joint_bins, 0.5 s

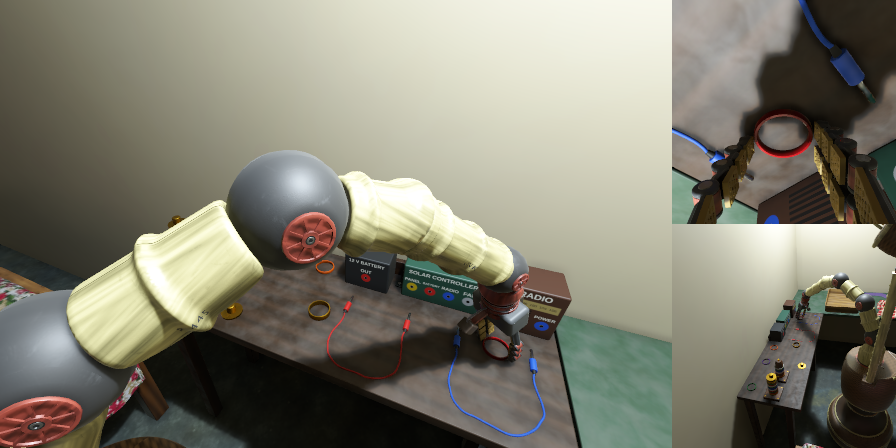R joints 20 30 26 69 1 34 -1, 772 -264 27, 34 -11 -93, 33 94 0, 61. Torso joints 62. Camera 197 -313 630, 60 60 -53, 70 -71 -1

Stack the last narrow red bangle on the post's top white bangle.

127 123 126 130 127 133 129 106 128
